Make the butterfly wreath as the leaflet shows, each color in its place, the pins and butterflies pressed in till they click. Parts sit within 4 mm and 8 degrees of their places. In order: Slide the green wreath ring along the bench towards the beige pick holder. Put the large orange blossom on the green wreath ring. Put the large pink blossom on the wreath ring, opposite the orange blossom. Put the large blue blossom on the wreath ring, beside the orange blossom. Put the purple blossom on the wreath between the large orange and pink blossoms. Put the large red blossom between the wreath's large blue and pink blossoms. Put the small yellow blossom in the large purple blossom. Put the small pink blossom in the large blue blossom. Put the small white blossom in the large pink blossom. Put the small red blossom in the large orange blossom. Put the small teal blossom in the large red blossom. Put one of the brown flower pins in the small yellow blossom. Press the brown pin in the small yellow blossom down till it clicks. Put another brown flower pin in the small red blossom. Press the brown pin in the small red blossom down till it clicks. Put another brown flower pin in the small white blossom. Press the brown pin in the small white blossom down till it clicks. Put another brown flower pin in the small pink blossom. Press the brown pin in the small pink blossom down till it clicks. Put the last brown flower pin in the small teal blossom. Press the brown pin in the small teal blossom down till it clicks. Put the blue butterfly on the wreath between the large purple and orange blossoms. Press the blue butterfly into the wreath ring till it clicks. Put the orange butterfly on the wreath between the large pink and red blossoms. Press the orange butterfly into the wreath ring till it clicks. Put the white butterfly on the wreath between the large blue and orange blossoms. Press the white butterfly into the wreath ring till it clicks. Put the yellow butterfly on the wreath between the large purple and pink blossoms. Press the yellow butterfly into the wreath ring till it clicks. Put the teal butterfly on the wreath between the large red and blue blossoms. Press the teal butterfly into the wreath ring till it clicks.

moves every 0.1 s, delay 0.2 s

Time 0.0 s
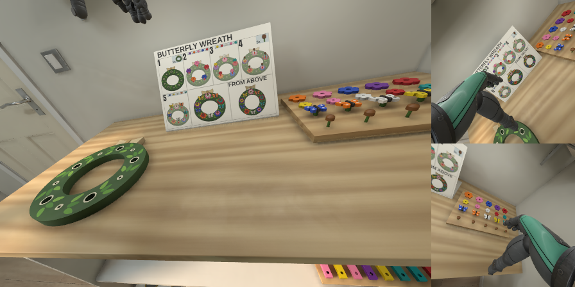C533 R588482287501600500541500591096t515488623i521606624m504606625r487607622l472604602e602493209 L462479328499600500460500409096t515512623i521394624m504394625r487393622l472396602e405497284 E527511

hold
L502504499
L504512497e497510505
L508523495e494516506
L512533494
L515539493
L516542492
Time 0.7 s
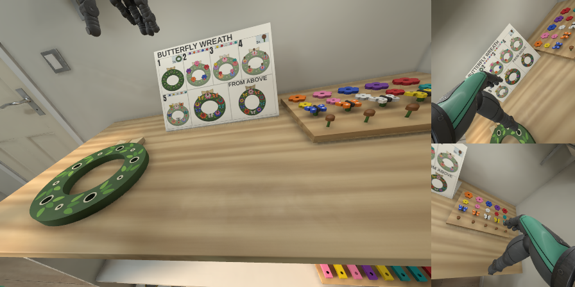C534 R588482287501600500541500591096t515488623i521606624m504606625r487607622l472604602e602493209 L465488327499600500460500408096t515512623i521394624m504394625r487393622l472396602e402503286 E527511

L516542491
R500499499 L516541492
L513534494499500499500
L509524495e493507497
L505513497
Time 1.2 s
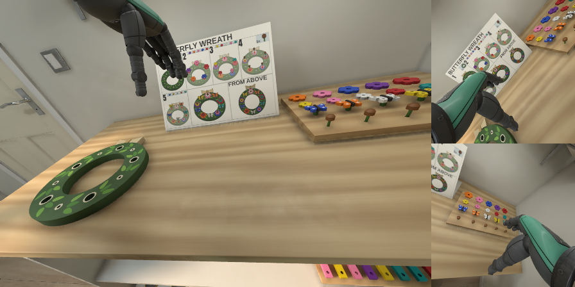C534 R588482287501600500541500591096t515488623i521606624m504606625r487607622l472604602e602493209 L474510323499600500460500408096t515512623i521394624m504394625r487393622l472396602e397512286 E527511

L502505498
hold
hold
hold
hold
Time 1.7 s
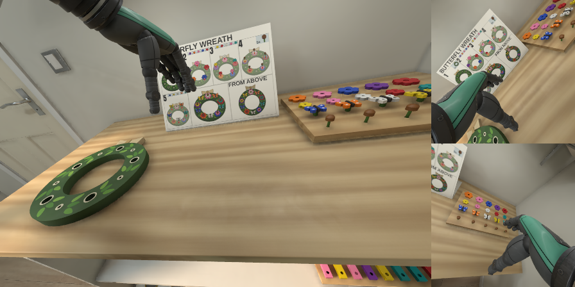C533 R588482287501600500541500591096t515488623i521606624m504606625r487607622l472604602e602493209 L475514322500600500460500408096t515512623i521394624m504394625r487393622l472396602e396513285 E527511

hold
L500498500
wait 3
R499497499 L499497499
R499491498e499495501 L499491498501500500500e501498501
R498485497501500500500e499489500 L499485497e502493502
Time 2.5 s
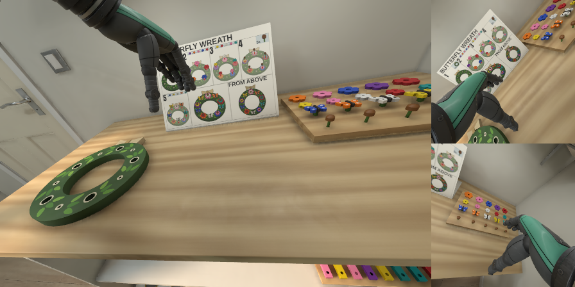C533 R588482287501600500541500591096t515488623i521606624m504606625r487607622l472604602e602493209 L475514323500600500460500408096t515512623i521394624m504394625r487393622l472396602e396513285 E527511

R498479496e499482497 L499480497501500500500e501486500
R499476496e497478497 L499476497e501481498
R500473498500500499500e495475498 L499473498e503479498
R500473500e494474498 L499473500500500500500e504479499
R500474501500500500500e494474496 L500474501e502478497
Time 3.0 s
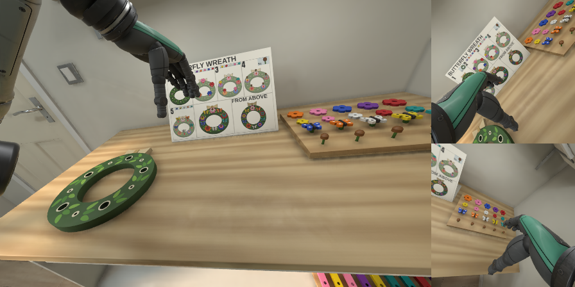C530 R590484290501600501542499591096t515488623i521606624m504606625r487607622l472604602e603496214 L478516327500600501458501409096t515512623i521394624m504394625r487393622l472396602e401518293 E527511

R500477500e496476495 L500478500e501478496
R500479499e496477494 L500479500e500479495
R500481500e497478495 L501481500e500480495
R500480501e496478496 L501479500e501480496
R500478501e495476496 L500478500e501479496
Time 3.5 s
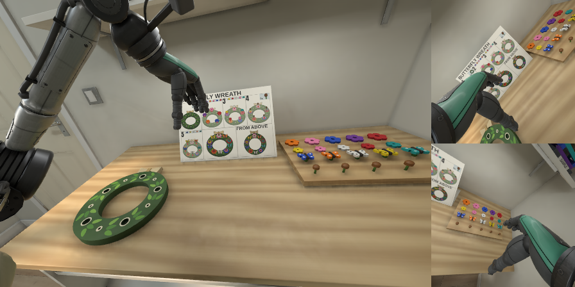C526 R594489297501600501543499590096t515488623i521606624m504606625r487607622l472604602e603500218 L483521336500600501457501410096t515512623i521394624m504394625r487393622l472396602e406524300 E527511

R500480500e496478495 L500481500e500480495
R500482500e497479495 L500481500e500481496
R500480501e496478496 L500480500e501481496
R501479501e495476497 L500479501e502480496
R501480501e495477497 L500480501e502481497
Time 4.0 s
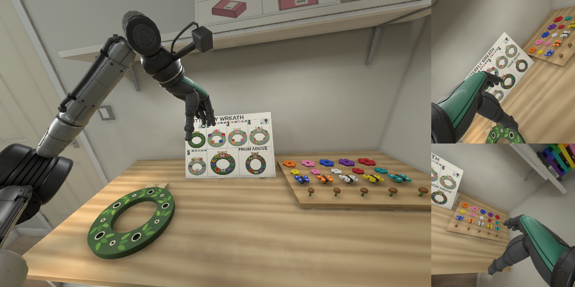C522 R598495304501600501544499590096t515488623i521606624m504606625r487607622l472604602e604504223 L488526344500600501456501410096t515512623i521394624m504394625r487393622l472396602e411529306 E527511

R500482501e496479497 L500482501e503483497
R500481501e495479498 L501481501e504484498
R501483501e496481499 L501482501e504485498
R501487501e497483499 L500486501e504488498
R501490502499500501500e499485498 L500490501499500500500e502491498
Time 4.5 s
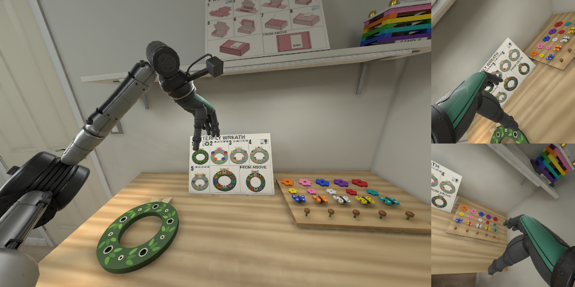C519 R602498310501600501544499590096t515488623i521606624m504606625r487607622l472604602e604507227 L491530351500600501456501410096t515512623i521394624m504394625r487393622l472396602e416534311 E527511

L501495501e504498500
R500499501 L501499501e503503501
R501502501
hold
hold
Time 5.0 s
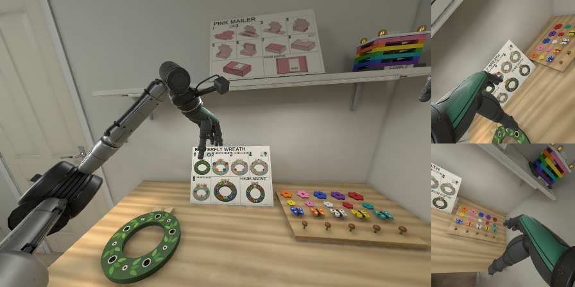C517 R604503314500600500545500589096t515488623i521606624m504606625r487607622l472604602e605510230 L493535354500600500456500410096t515512623i521394624m504394625r487393622l472396602e419540315 E527511

hold
L493507497500502500500t500496501i500505501m500505500r500505500l500503502
L487517497500505500500
L479529497500511500500i500505501m500505500r500505500l500503502
L473537496500517500500t500494500i500505500m500505500r500505500l500504502
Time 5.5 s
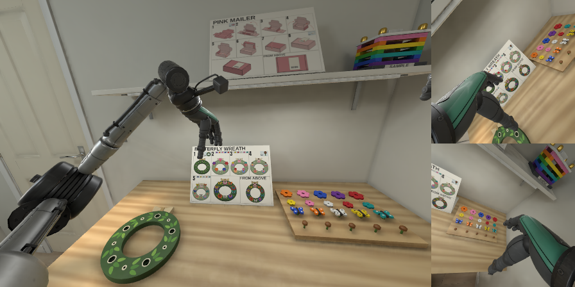C517 R604503314500600500545500589096t515488623i521606624m504606625r487607622l472604602e605510230 L491537354500600500454500411096t515510624i521397625m504396625r488396622l472397603e415542313 E527511

L469542495500522500500m500505500r500505500
L468542494500526500500t500488502i500505501m500503500l500503502
L469542495500529500500t500499500i500501500m500502500l500499500
L470543495500531500500l500501501
L469544496500532500500i500499499
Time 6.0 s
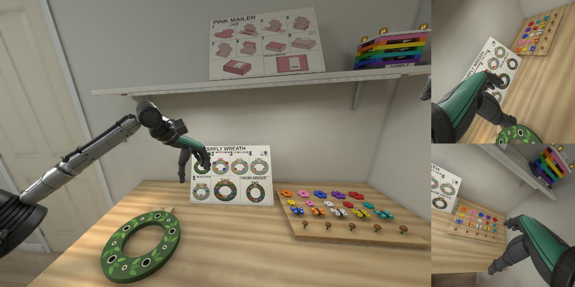C517 R604503314500600500545500589096t515488623i521606624m504606625r487607622l472604602e605510230 L477558351499600500424499436081t515500625i521404626m504403625r488403622l472402606e392546294 E527511

L469543497500532499500
L470544497500531500500
L471545496501530500500
L473546496500529500500
L475547496500526501500
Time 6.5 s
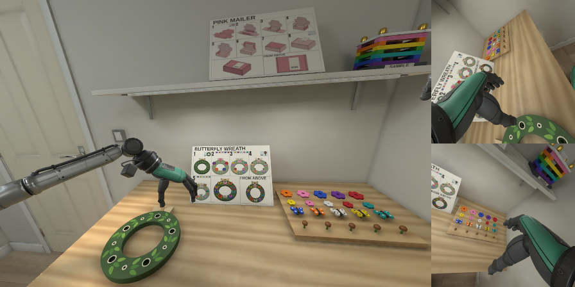C517 R604503314500600500545500589096t515488623i521606624m504606625r487607622l472604602e605510230 L460583349500600500401500489084t515503624i521404625m504404625r488403622l472404607e385541284 E527511

L479549497501522501500
L484547498501517500500
L490538498500509500500
L496527499
L498514499
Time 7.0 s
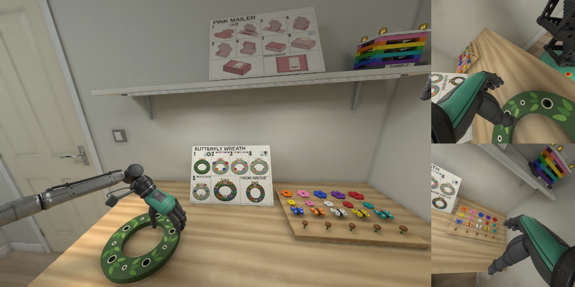C517 R604503314500600500545500589096t515488623i521606624m504606625r487607622l472604602e605510230 L449608347500600500404500530084t515503624i521404625m504404625r488403622l472404607e387546287 E527511

hold
hold
hold
hold
hold
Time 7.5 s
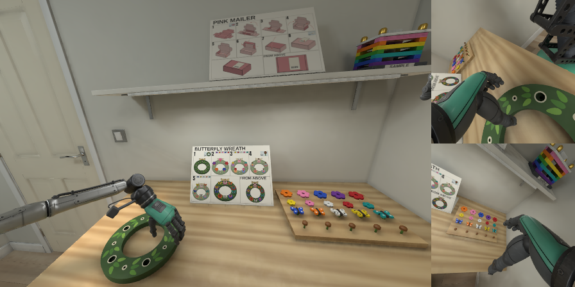C517 R604503314500600500545500589096t515488623i521606624m504606625r487607622l472604602e605510230 L448614347500600500405500530084t515503624i521404625m504404625r488403622l472404607e387547287 E527511

L503506497500501500500
L504514493500502500500
L503520494
L501521498t500497500i500504500m500503500r500503500l500503501
L500516500t500494500i500506500m500505500r500505500l500505502
L499509500i500506500m500505500r500505500l500505502
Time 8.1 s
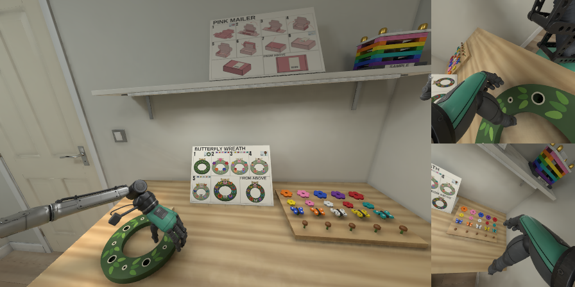C517 R604503314500600500545500589096t515488623i521606624m504606625r487607622l472604602e605510230 L450621345500600500405500532083t515502624i521405625m504404625r488404622l472405607e388549288 E527511

Lt500495500i500506500m500505500r500505500l500505501
L500500500t500495500i500506500m500505500r500505500l500504500
Lt500499500i500506500m500505500r500505500l500504500
Li500506500m500505500r500505500l500504500
Li500506500m500505500r500505500l500505500
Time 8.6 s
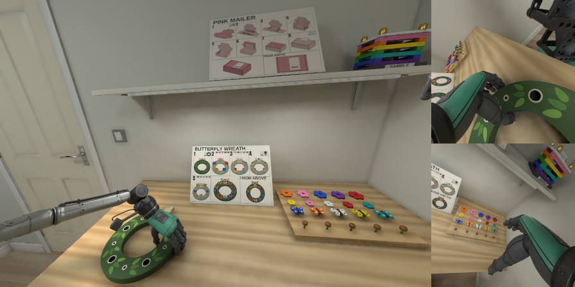C517 R604503314500600500545500589096t515488623i521606624m504606625r487607622l472604602e605510230 L449624346500600500405500532068t515496624i521415625m504412625r488412622l473414609e388550288 E527511

L502500499i500506500m500505500r500505500
L511500498i500505500m500505500r500505500l500504500
L521500497i500505500m500505500r500505500l500504500
L534499496t499497500i500505500m500505500r500505500l500504500
L543499495t499497500i500504500m500505500r500505500l500504500e511511513
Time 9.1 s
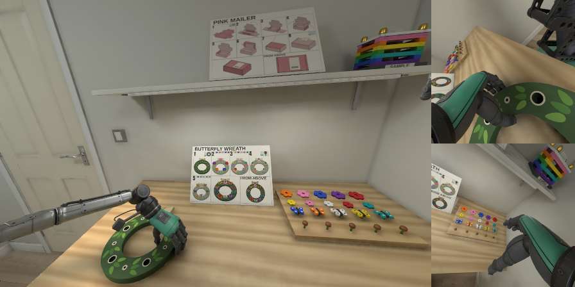C517 R604502314501600500545500589096t515488623i521606624m504606625r487607622l472604602e606510230 L453624345500600500405500532066t516502624i521423625m504420625r488419622l473421609e389551289 E527511

L548499495i500504500m500505500r500505500l500504500
L548499494i500504500m500505500r500505500l500504500
L548499494i500504500m500505500r500505500l500504500
L547499494i500504500m500505500r500505500l500505500
L547499494t498496500i500498500m500504500r500505500
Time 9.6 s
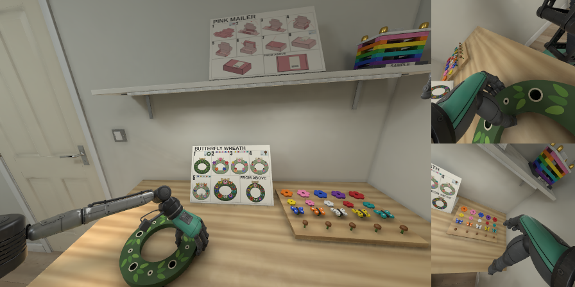C517 R604502314500600500545500589096t515488623i521606624m504606625r487607622l472604602e605510230 L476624343499600500405499532060t517504624i521430625m504428625r488427622l473427609e396558297 E527511

L547500494m500505500r500505500l500505500
L548500495m500504500r500505500l500505500
L548499494t498496501m500502501r500505500l500505500
L547499494t498488502i500502500m500499500r500502500l500500499e529510515
L546500494t499479502i500507499m500502499l500498500e531508515
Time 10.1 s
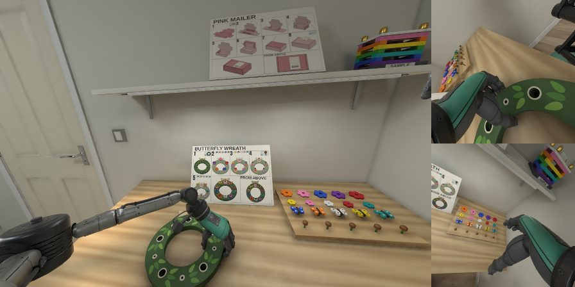C517 R604502314501600500545500589096t515488623i521606624m504606625r487607622l472604602e605510230 L500624340499600500405499531059t517505624i521428625m504434625r488435622l473435609e409566305 E527511

L547500494500500499500t499470501i500510498m500502498e533509514
L548500494t499473500m500504498e535509512
L548500495m500505498
L548500494t499476500
L547500494i499509498
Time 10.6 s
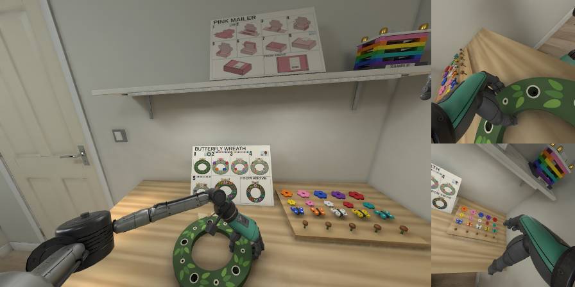C517 R604502314501600500545500589096t515488623i521606624m504606625r487607622l472604602e606510230 L524624338499600500405499531056t517503624i521430625m504433625r488435622l472433609e427571312 E527511

L545500494
L539500495
L530500496
L517500498
L507500499
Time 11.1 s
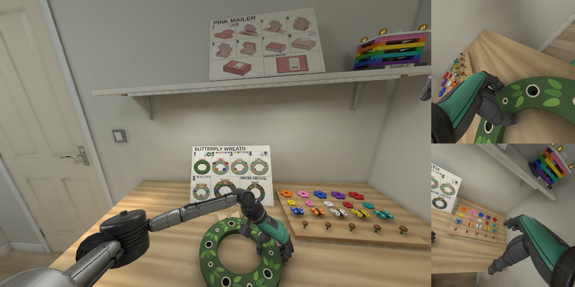C517 R604503314501600500545500589096t515488623i521606624m504606625r487607622l472604602e605510230 L544624336499600500405499531056t518502624i520430625m504432625r488435622l472433609e445573315 E527511

hold
Lt497478501i500510498
hold
hold
R495509499500501504500 Lt498483501i500508499m500505499
R490518498500503508500 L500499500t499495500i500503499m500502499
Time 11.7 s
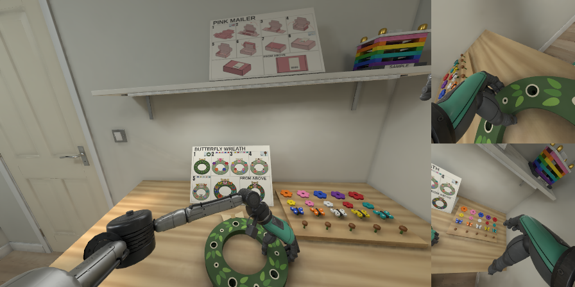C517 R604503314500600500545500589096t515488623i521606624m504606625r487607622l472604602e605510230 L545624336500600500405500531056t517501624i521429625m504432625r488435622l472433609e446574315 E527511

R487524498500505513500 L500494500t500501500i500500499m500500499r500499500
R486526497500506517500 L500487500t500502500i500499500m500499500l500498500
R487525497500506518500 L500476501t500502500i500498500m500498500r500498500l500497500e499488505
R487523497500506518500 L500469500t500502500i500498500m500498500r500497500l500496500e499485506
R488522497500506518500 L498467501t500505500i500492500m500492500r500492500l500492500
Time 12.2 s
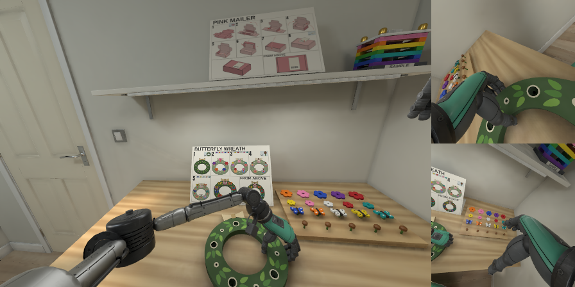C517 R597514313479598501550510586096t515488623i521606624m504606625r487607622l472604602e611519227 L545621336500600500405500531060t517504624i521427625m504430625r488434622l473432609e445571315 E527511

R489522497500506518500 L495468505t499507499i500483500m500483500r500484500l501486500
R490521497501506518500 L486467515t499504499i500482500m500480500r500485501l500480499
R491520498501506518500 L478466525t499499500m500485500r500481500l500482497
R490520498500506518500 L472469531t499497501i500495500
R490520497500506518500 L468475535t499496501
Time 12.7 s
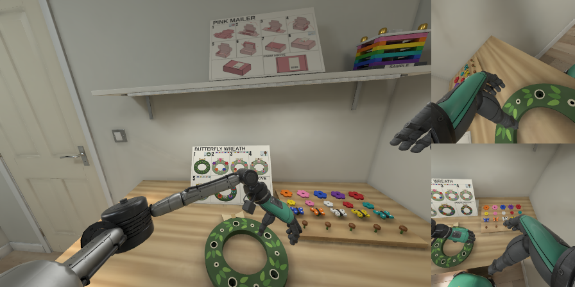C517 R590526312448585507554526580096t515488623i521606624m504606625r487607622l472604602e616529221 L541603340500600501405500531085t516510623i521410625m504411625r488417622l473412609e442564318 E527511

R490521497500506518500 L466480537t499495500
R490521497500506518500 L465483538t500495500e493487502
R489521497501506518500 L466485538t500495500e496486502
R489522497501506518500 L465486538t500496500e499487503
R488524497500506518500 L465486537
